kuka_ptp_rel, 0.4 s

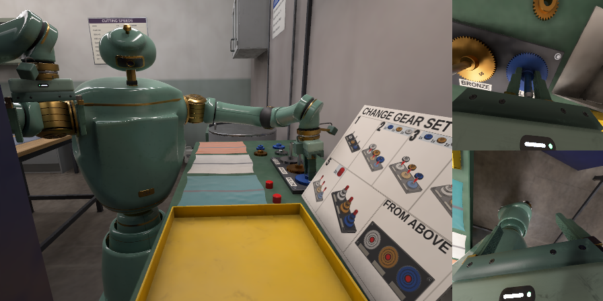R joints 127 61 -67 132 -109 145 -156, 331 -245 220, 0 0 -100, 0 -100 0, 110. L joints 88 58 -62 89 120 -128 129, 570 404 39, 6 9 -99, 84 -55 0, 25. Torso joints 202. Base. Camera 1017 -241 322, -79 56 -26, 58 81 -1

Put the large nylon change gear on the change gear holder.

R: PTP_REL {A1 0.03, A2 -0.10, A3 -0.05, A4 -0.09, A5 -0.04, A6 0.02, A7 0.00}
L: PTP_REL {A1 0.00, A2 -0.17, A3 -0.18, A4 -0.06, A5 -0.52, A6 -0.06, A7 0.03}
L: GRIP(45.5)
